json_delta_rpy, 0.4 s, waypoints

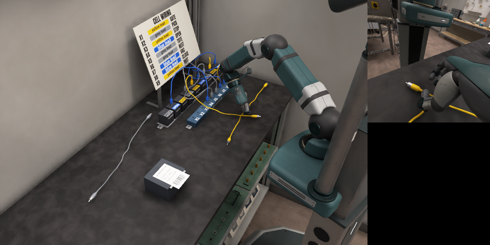R 473 -125 36, -33 -34 -88, -72 70 0, 17, tips 17 25 107, 17 69 108, 6 43 74. Base. Camera -303 957 1027, 59 -51 -63, -66 -76 0

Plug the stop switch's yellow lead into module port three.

{"arm": {"position": {"x": -22.9, "y": -19.9, "z": -32.8}, "rotation": {"roll": 0.0, "pitch": 0.0, "yaw": -3.2}, "thumb": {"thumb_x": 0.0, "thumb_y": -0.5, "thumb_z": 0.0}, "middle": {"middle_x": 0.0, "middle_y": 0.0, "middle_z": 0.1}}, "base": {"forward": 0.1, "left": 0.0, "turn_left": 0.0}}
